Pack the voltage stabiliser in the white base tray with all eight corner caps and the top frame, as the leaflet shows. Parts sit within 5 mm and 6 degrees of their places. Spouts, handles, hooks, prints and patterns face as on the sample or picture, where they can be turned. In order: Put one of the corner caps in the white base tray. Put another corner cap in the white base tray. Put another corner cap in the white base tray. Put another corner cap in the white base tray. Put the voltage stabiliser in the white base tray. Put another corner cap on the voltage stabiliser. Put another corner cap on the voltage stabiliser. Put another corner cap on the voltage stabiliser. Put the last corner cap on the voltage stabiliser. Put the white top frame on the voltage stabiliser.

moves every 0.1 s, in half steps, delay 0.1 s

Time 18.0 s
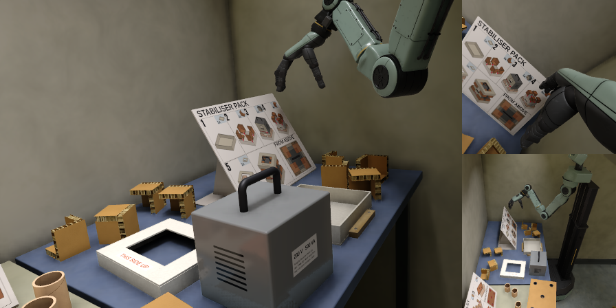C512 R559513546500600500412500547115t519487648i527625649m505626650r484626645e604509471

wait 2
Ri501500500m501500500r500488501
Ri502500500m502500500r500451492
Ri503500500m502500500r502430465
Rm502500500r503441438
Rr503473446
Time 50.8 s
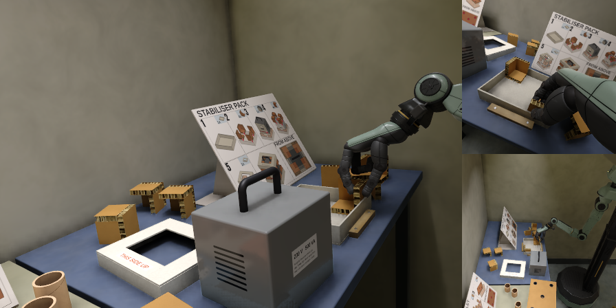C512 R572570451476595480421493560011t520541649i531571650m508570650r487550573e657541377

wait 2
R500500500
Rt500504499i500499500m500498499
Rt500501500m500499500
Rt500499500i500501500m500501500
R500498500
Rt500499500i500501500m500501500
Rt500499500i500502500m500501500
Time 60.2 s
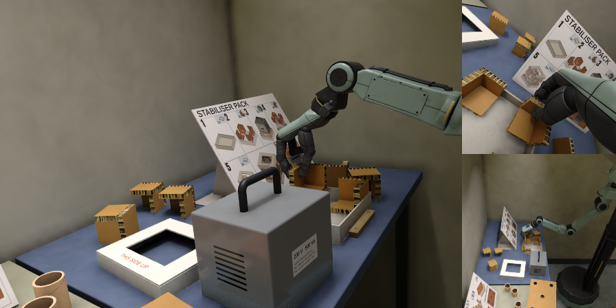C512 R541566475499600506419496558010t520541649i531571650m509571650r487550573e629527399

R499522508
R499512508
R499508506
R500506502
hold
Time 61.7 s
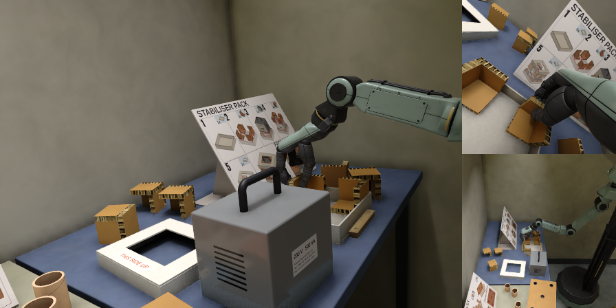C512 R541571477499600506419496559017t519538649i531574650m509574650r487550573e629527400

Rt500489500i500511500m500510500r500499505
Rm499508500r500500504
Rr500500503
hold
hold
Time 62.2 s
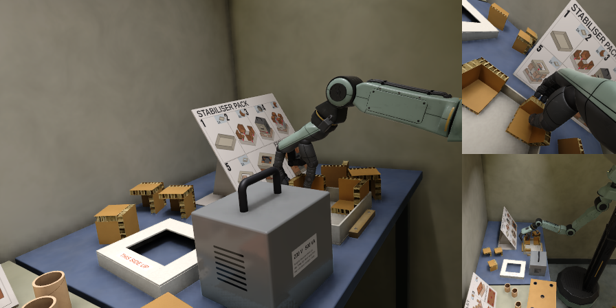C512 R541571477499600506419496559040t519527649i531586650m508586650r487548579e629527400

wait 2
R500496500
R500482500
R505468503
R523452514500496500500
R542444529498492498500
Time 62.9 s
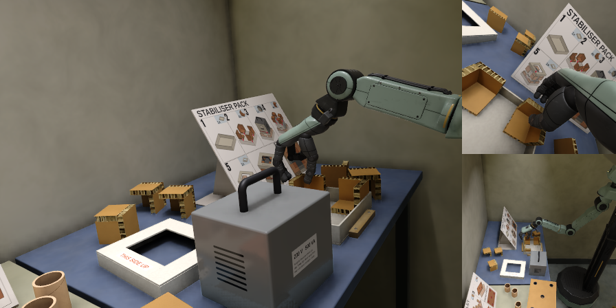C512 R543564478499600506418495558041t519526649i531586650m508586650r487548579e629526401

R564462544496490499500
R581486557496488499500
R588498562496486499500
R588500562496486499500
R585502558496486499500
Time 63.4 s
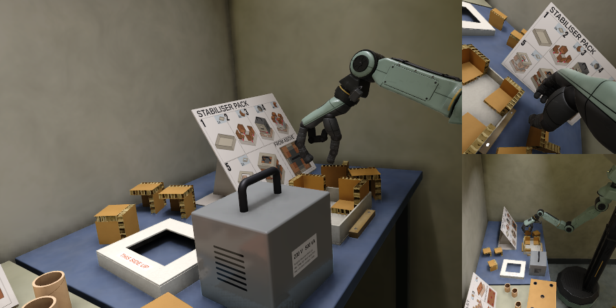C512 R562559492499600503413498549041t519526649i531586650m508586650r487548579e635525409

R582500555498488498500
R569498547498490498500
R551502536498492498500
R530506521
R516508511500498498500
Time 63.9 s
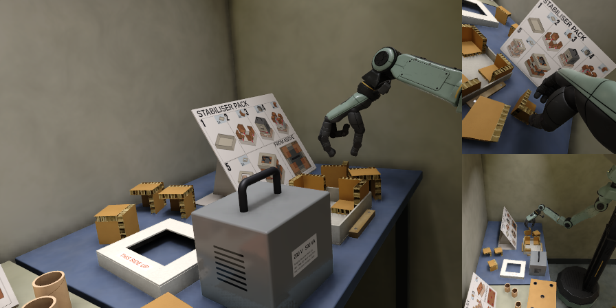C512 R580559504500600500408500540041t519526649i531586650m508586650r487548579e642521419

R505508503
R500506502
R500504500
hold
hold
R500512500t500506500i499496500m500496500
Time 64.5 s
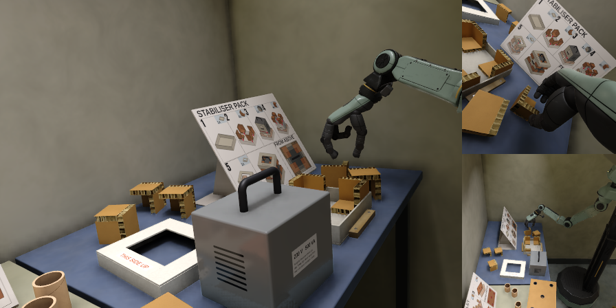C512 R581561505500600500408500539041t519526649i531586650m508586650r487548579e643520420

R500524500t500507500i499492500m500492500
R500534500t500507500i500490500
R498538500500500502500t500505500i500494500m500494500
R500534498t500505500i500496500m500495500
R500524500t500503499i500498499m500498499
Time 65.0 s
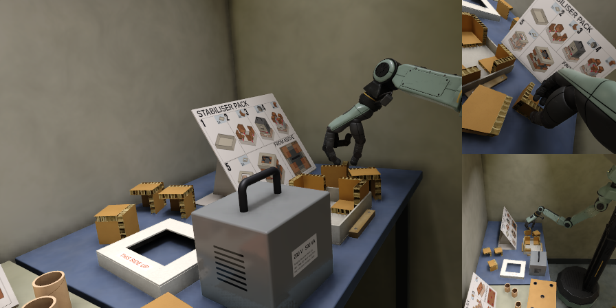C512 R581568505500600500408500539024t520534649i531577650m508578650r487548579e643521419

R500514500t500501500i500498500m500498500
R500506500t500501500
hold
hold
hold
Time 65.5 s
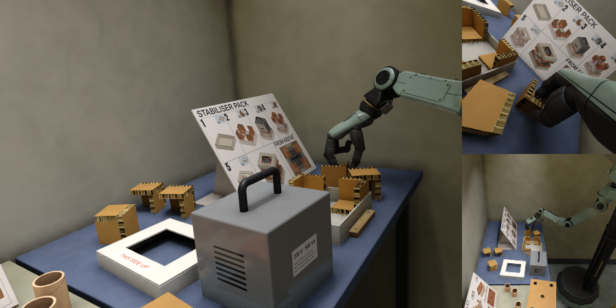C512 R581572505500600500408500539018t520538649i531574650m508575650r487548579e644522419

Rt500502500i500498500m500497500
Rt500505500i500494500m500494500
hold
Rt500505500i500494500m500494500
Rt500503499i500498499m500498499
Rt500506498i499498499m500498498r500500497
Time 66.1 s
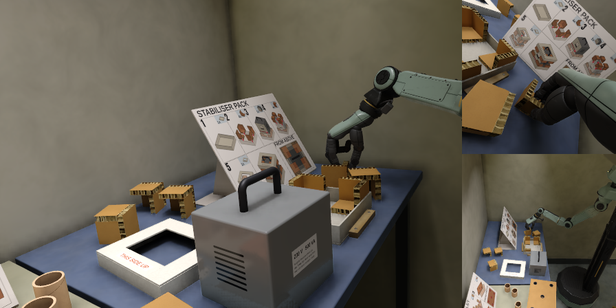C512 R581572505500600500408500539011t520540650i531570651m508569651r487548579e644522419

R500498500
R500484500r500500496
R500466500t500505499r500500497
R500440500
R500418498r500501498
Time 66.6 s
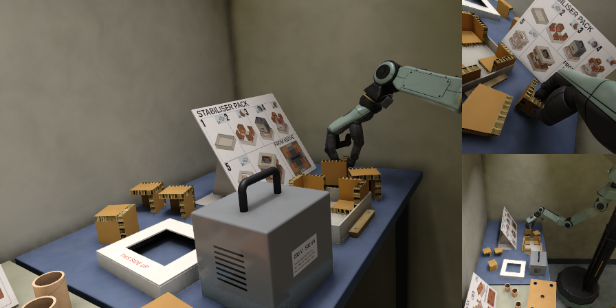C512 R581566505500600500408500539010t520541649i530570650m508570650r487549574e644521419

R496408487498502500500
R488414468498504500500
R477448437500506498500
R466484410500508498500
R462502399498508500500
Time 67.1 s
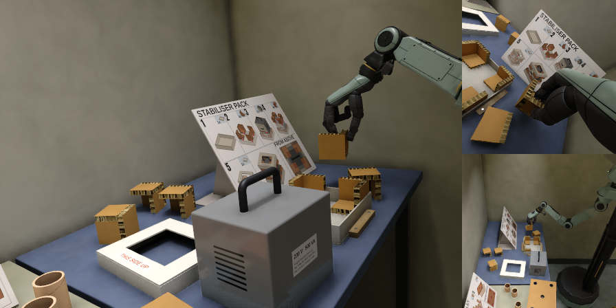C512 R577547492500600501410500543010t520541649i530570650m508570650r487550573e641525413

R462506399498508500500
R465510401498508500500
R465510401498508500500
R463508401500510500500
R463508401500510498500
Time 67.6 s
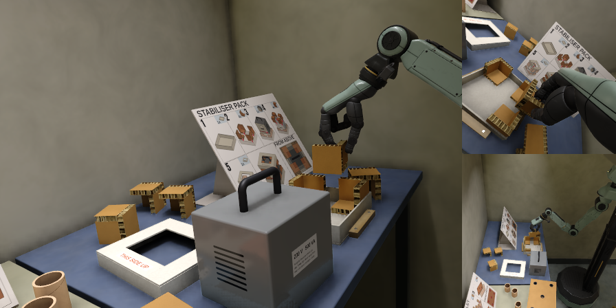C512 R567549464499600501414499551010t520541649i530570650m508570650r487550573e642534394

R465508401498508498500
R465506403498508500500
R465508403498508500500
R468510406498508500500
R473518427500506500500
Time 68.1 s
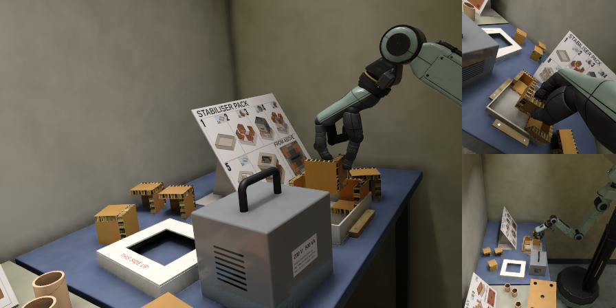C512 R557551437500600500419500559010t520541649i530570650m508570650r487550573e643538379

R482526454500504500500
R492526477
R497522492
R500516500
R500508500
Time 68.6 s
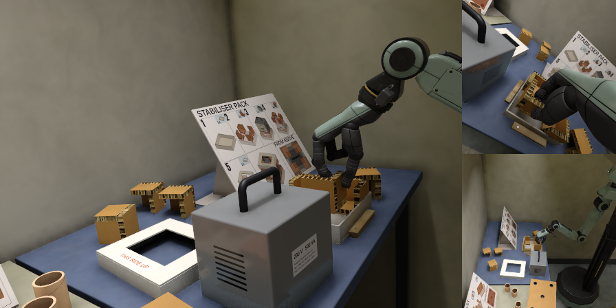C512 R554557430500600500420500560010t520541649i530570650m508570650r487550573e645539375

R500502500
hold
hold
R502506502496502501500
R502514500490502502500
R502528498490500502500
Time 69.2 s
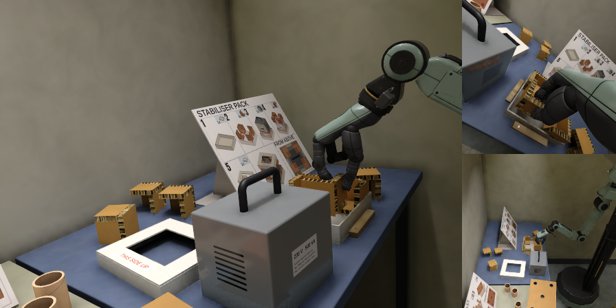C512 R555559430500600498421501561010t520541649i530570650m508570650r487550573e646539375

R502540498492500501500
R501544496
R501540494498502502500
R501528492
R503516491500500500500
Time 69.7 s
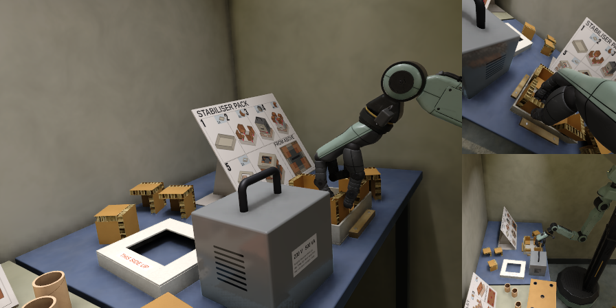C512 R555568429498600493421503561010t520541649i530570650m508570650r487550573e649540374

R501508494
R501506496
hold
hold
Rt501504499i500498499m500499500r500500499
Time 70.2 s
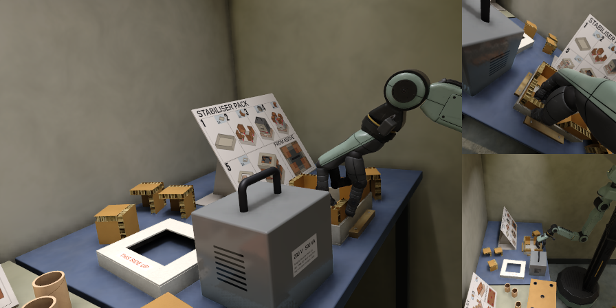C512 R555571428498600493421503561010t520540649i530570650m508570650r487550573e651540372

Rt500501500i500499500r500500499
Rt500499500i500501500m500501500r500500501
Rr500500501
Rt500499500i500501500m500501500
Rt500499500i500501500m500501500
Rt500497500i500503500m500503500
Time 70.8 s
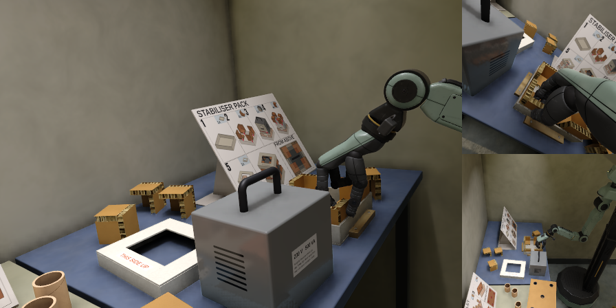C512 R555571428498600493421503561013t520539649i531572651m508572650r487550573e651540372

Rt500494500i500507500m500506500r500500502
Rt500492500i500509500m500509500r500499504
Rt500491500i500510500m500511500r500499505
Rt500492500i500508500m500509500
Rr500500502
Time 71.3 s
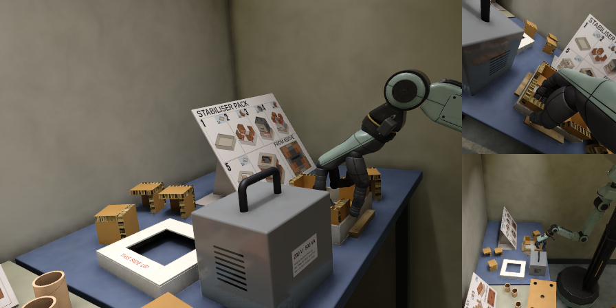C512 R555571428498600493421503561034t519529649i531583650m508583650r487548578e651540372

Rr500500501
Rr500500501
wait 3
R500498500
R500496500
R500484500
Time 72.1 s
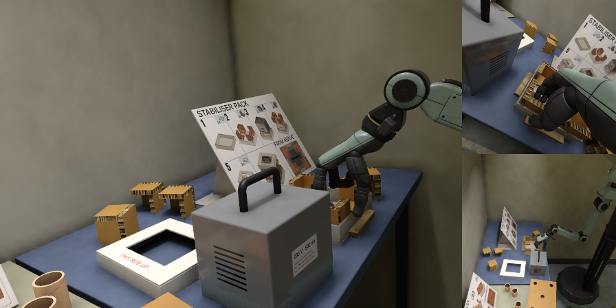C512 R555571428498600493421503561041t519526649i531586650m508587650r487548579e651540372

R500472500
R500460500
R500456500
R498466500
R500478500
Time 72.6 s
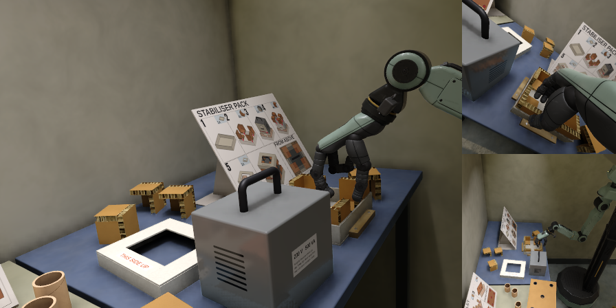C512 R555561428498600493421503561041t519526649i531586650m508587650r487548579e648540374

R500486500
R500492502
hold
hold
hold
R500496500
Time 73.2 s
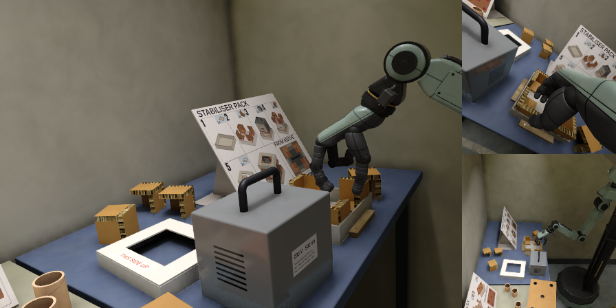C512 R555559428498600493421503561041t519526649i531586650m508587650r487548579e647539375

R500486500e500488500
R500474500e500474500
R500464500e500464500
R500454500e498460500
R500450500e496458503
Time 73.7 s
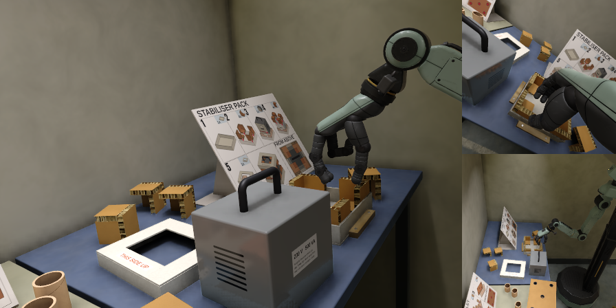C512 R555550428498600493421503561041t519526649i531586650m508587650r487548579e646532375

R500454500e498460502
R500462500e500460500
R500462500e500460500
R500464500e502460500
R500460500e500460500
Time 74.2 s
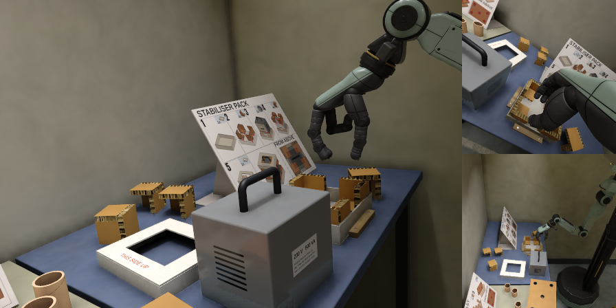C512 R555539428498600493421503561041t519526649i531586650m508587650r487548579e646521375

R502458498e500460500
R500460500e500460500
R500462500e502460500
R500460500e500460500
R500460500e500460500
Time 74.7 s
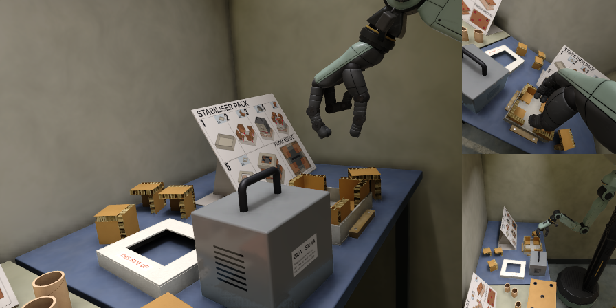C512 R555528428498600493421503561041t519526649i531586650m508587650r487548579e646512375

R500464500e502460500
R500474500e506462497
R500486500e506476497
hold
hold
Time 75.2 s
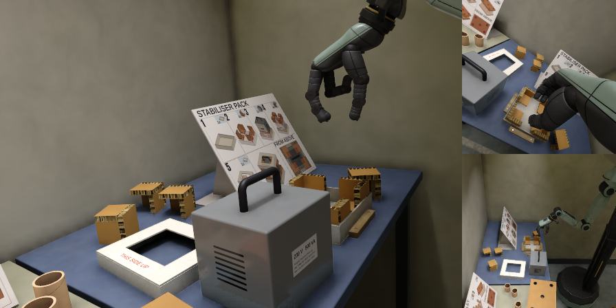C512 R555521428498600493421503561041t519526649i531586650m508587650r487548579e647502375

hold
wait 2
Rt500499500i500502500
Rt500491501i500512502m500506501r500499506
Rt500478502i499523502m499519502r499503531
Rt500469500i497533499m498531501r498526557
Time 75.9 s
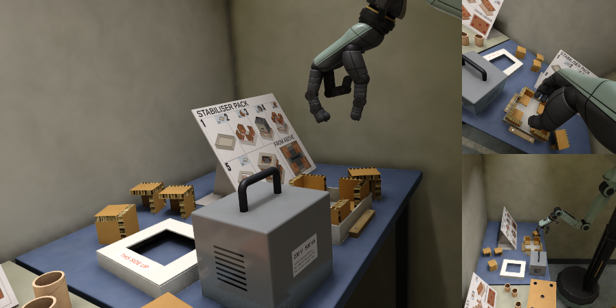C512 R555521428498600493421503561062t519516651i530599653m508594651r487547591e647502375

Rt501474497i497523497m497525500r496566556
Rt500483496i498515496m498520497r499567532
Rt500491498
Rm500506499r501518498
Rr500511499
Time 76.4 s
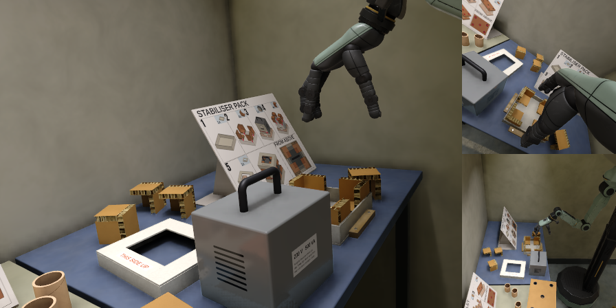C512 R555521428498600493421503561115t519487647i527620651m505625650r484617646e647502375

Rt500501500i500502499m500498500r499501499
R495500495t500504501i500498499m500494500r500494500
R485500486t500507501i500495499m500491500r500489500
R476500478502502500500t500510501i500493499m500490500r500489500
R466500469t500511501i500492500m500490500r500489500
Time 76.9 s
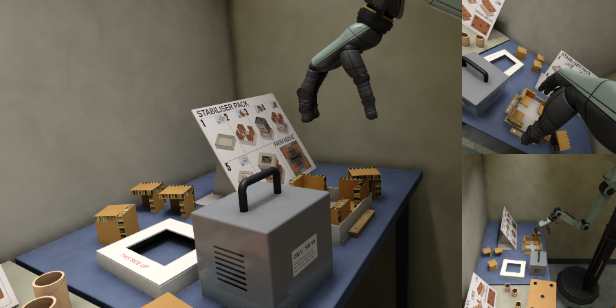C512 R553521426498600493421503561105t519493648i527616650m505618650r484615645e646502375

R459502462502502500500t500511500i500490500m500489500r500489500
R452502457502502500500t500511500i500489500m500489500r500489500
R447500452502502500500t500510500i500489500m500489500r500489500
R445500451502502500500t500510500i500490500m500489500r500490500
R445500449502502500500t500510500i500490500m500489500r500490500
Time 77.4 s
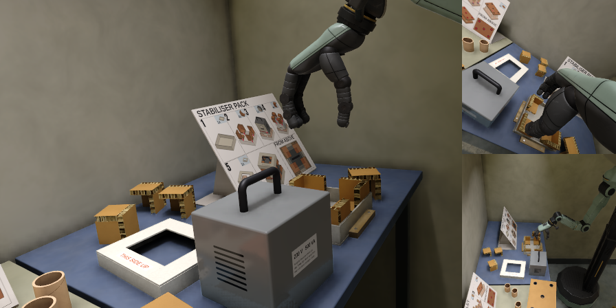C512 R539522413499600495423502563068t519511649i527598650m505599650r484595645e638500372

R443500451502504502500t500509500i500489500m500489500r500495500
R445502451502504502500t500510500i500495500m500495500r500495500
R445500451502502500500t500508500i500495500m500495500
R445500451502502500500t500501500m500498500
R445500451502502500500t500499500i500499500m500499500
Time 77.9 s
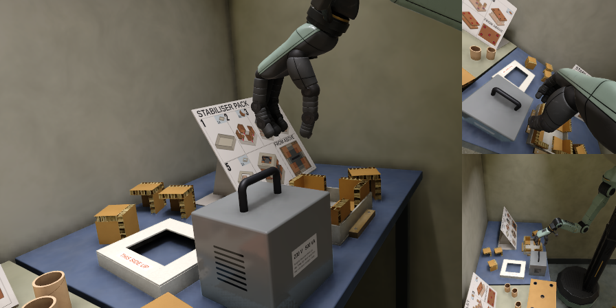C512 R524522400500600497424501565045t519524649i527588650m505588650r484587645e629497370

R447502450502502500500t500502500i500499500m500499500
R449502454502504502500t500505500i500498500
R461508464t500502500i500499500
R476516476t500501500
R486520488500500500500i500501500
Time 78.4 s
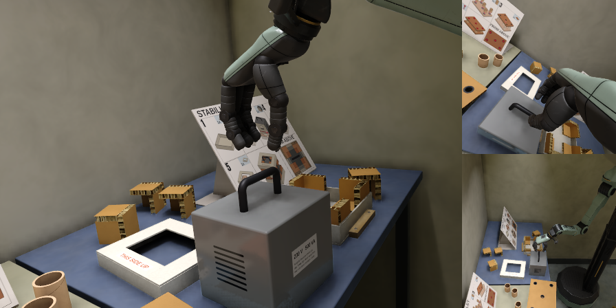C512 R511524388500600499426500567042t520525649i527586650m505587650r484587645e619493366

R491518493
R495514497
R500512498
R502508500
R500504500
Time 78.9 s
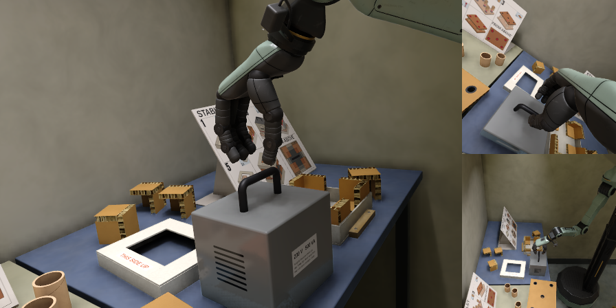C512 R509528387500600499426500567042t520525649i527587650m505587650r484587645e618492365

R500502500
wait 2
R500500500
Rt500502500i500498500m500499500r500499500
R500510500502500500500t500506500i500495500m500495500r500496500
R500522500i500494500r500495500
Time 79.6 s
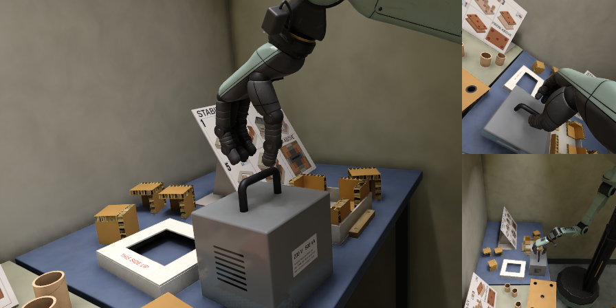C512 R509529387500600500426500567040t520526649i527586650m505586650r484587645e618492365

R502536502t500506500i500494500m500495500r500495500
R502542502t500505500i500494500m500495500r500495500
R502538500t500505500i500494500m500495500r500495500
R500528500t500505500i500494500m500495500r500495500
R500518500t500505500i500494500m500495500r500495500
